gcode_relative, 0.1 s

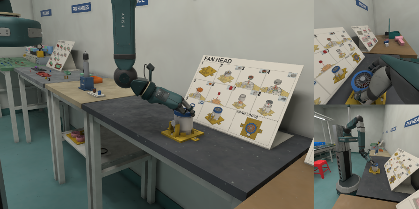R 627 -103 90, 66 39 -64, 50 -86 -1, 44, tips 14 6 124, 16 86 125, 6 45 63. Base. Camera 321 -860 343, 26 93 -27, 97 -26 4

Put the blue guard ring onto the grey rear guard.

G91 G1 X0.0 Y0.0 Z0.0 A0.0 B0.0 C0.0 S28.7
